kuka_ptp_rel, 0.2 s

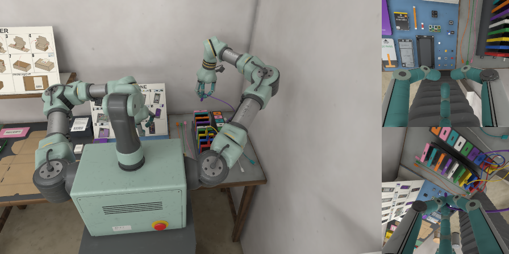R joints 121 42 -112 83 -97 104 2, 551 -273 351, 5 12 -99, -100 -3 -6, 0, tips 0 -5 146, 8 5 146, -7 4 145. L joints 95 18 -73 124 -131 123 6, 388 3 301, 19 -12 -97, 51 -83 21, 22, tips 0 20 133, 16 -9 132, -16 -10 132. Torso joints 422. Base. Camera -419 -102 1002, 75 -9 -66, -11 -99 2

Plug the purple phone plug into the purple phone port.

R: PTP_REL {A1 -1.78, A2 -3.79, A3 -3.53, A4 -5.30, A5 -0.43, A6 0.75, A7 9.12}
L: PTP_REL {A1 -1.49, A2 1.97, A3 -0.82, A4 -1.14, A5 1.86, A6 2.64, A7 2.98}
L: GRIP(21.6)
